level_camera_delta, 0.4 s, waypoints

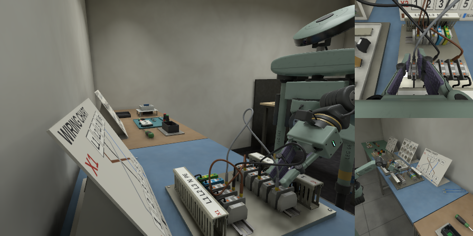R 232 213 375, -71 64 -28, -36 0 93, 16. Base. Camera 307, 0 19 98, 100 2 0

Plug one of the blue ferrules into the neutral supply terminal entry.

R516460522500501495500
